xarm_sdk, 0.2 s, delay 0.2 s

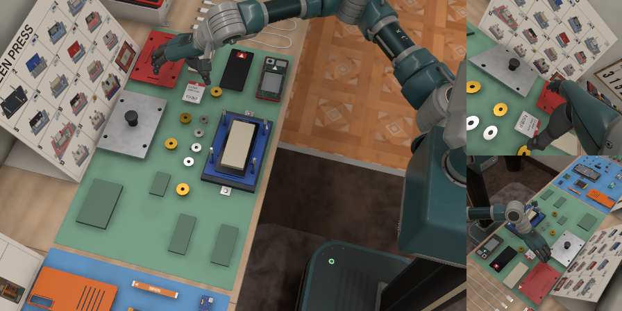R 649 -223 77, 0 -1 -100, 100 1 0, 96, tips 15 -15 120, 21 113 119, 4 116 119, -13 118 115, -28 115 94. Base. Camera 351 498 1051, 11 -48 -87, -97 -26 2
arm.set_servo_cartesian([649.4, -222.7, 77.5, -179.9, 0.4, 90.4])
arm.set_gripper_position(850)
arm.move_thumb(15.3, -15.3, 120.2)
arm.move_index(20.9, 113.4, 119.0)
arm.move_middle(3.9, 116.3, 118.9)
arm.move_ring(-12.6, 118.4, 114.5)
arm.move_little(-28.5, 115.4, 93.9)
base.move(0.0, 0.0, 0.0)

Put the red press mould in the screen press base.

arm.set_servo_cartesian([721.8, -273.1, 60.7, -180.1, -0.1, 89.9])
arm.move_thumb(15.2, -23.4, 116.7)
arm.move_index(20.9, 117.3, 116.9)
arm.move_middle(3.9, 118.4, 118.2)
arm.move_ring(-12.7, 118.4, 114.6)
arm.move_little(-28.5, 115.4, 94.0)
base.move(-0.1, 0.0, 0.0)
